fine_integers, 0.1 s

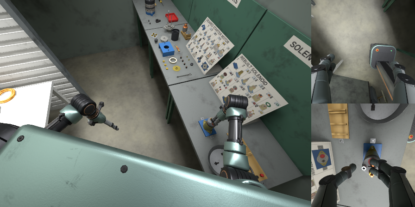R 501 -281 942, 8 -11 -99, -57 81 -14, 31, tips 0 -25 146, 12 24 147, -12 23 146. L 293 359 979, 0 0 -100, 0 -100 0, 126, tips 0 75 145, 12 -74 147, -12 -74 147. Base. Camera 117 18 1660, 49 12 -86, 25 -97 0
50115,-28052,94188,-9276,29473,-2052,3132,0,-2488,14592,1152,2363,14653,-1151,2343,14629,29292,35940,97932,-31405,-30,-22,12610,0,7514,14545,1152,-7408,14653,-1152,-7408,14653,0,0,0

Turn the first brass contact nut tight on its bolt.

49536,-28368,93724,-5647,30549,-2142,3164,0,-2491,14610,1152,2445,14629,-1152,2367,14711,29289,35940,97932,-31399,-31,-28,12610,0,7515,14544,1152,-7410,14652,-1151,-7410,14652,-6,-2,0
